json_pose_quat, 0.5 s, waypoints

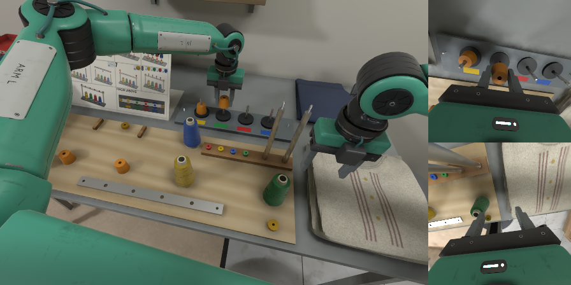R 423 -137 166, -1 0 -100, 3 -100 0, 70. L 686 142 85, -1 0 -100, 5 -100 0, 36. Base. Head 15 50. Camera 130 37 537, 62 15 -77, 25 -97 1
{"right": {"position": [0.423, -0.137, 0.166], "rotation": [0.001, -1.000, -0.016, 0.004], "gripper": 0.070}, "left": {"position": [0.686, 0.142, 0.085], "rotation": [0.002, 1.000, 0.024, -0.003], "gripper": 0.036}, "base": [0.000, 0.000, 0.000], "head": [0.257, 0.868]}

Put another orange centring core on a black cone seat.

{"left": {"position": [0.686, 0.141, 0.039], "gripper": 0.052}, "head": [0.255, 0.866]}
